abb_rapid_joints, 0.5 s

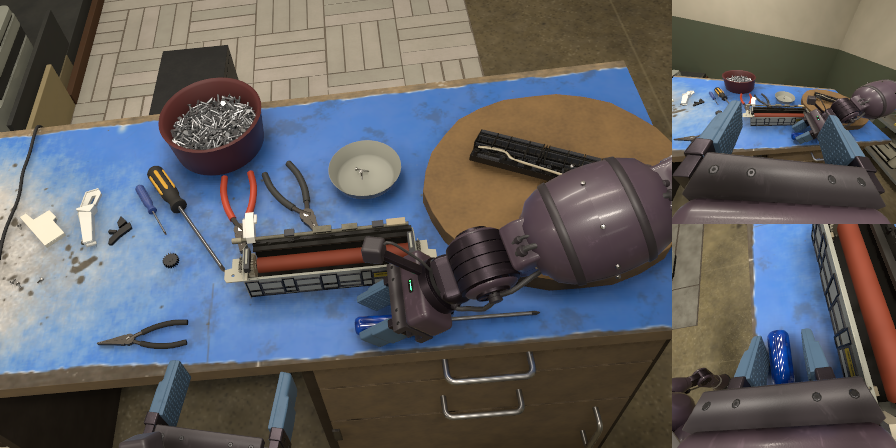R joints 46 55 -63 97 -136 21 17, 636 -174 23, 55 54 -64, 71 -71 1, 42. L joints 36 39 -36 112 -119 14 -14, 609 37 234, 55 -84 0, -84 -55 0, 94. Torso joints 216. Camera 329 103 801, 47 -37 -80, -73 -67 -11
T_ROB_R: MoveAbsJ [45.8,54.8,-62.5,96.5,-135.6,21.4,17.0], vmax, fine, tool0;
T_ROB_R: g_MoveTo 42.0;
T_ROB_L: MoveAbsJ [35.6,39.3,-36.3,111.9,-119.1,13.8,-13.5], vmax, fine, tool0;
T_ROB_L: g_MoveTo 94.0;
Set_torso [215.8];

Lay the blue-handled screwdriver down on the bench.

T_ROB_R: MoveAbsJ [46.7,58.1,-60.1,102.2,-134.1,25.6,18.2], vmax, fine, tool0;
T_ROB_R: g_MoveTo 82.1;
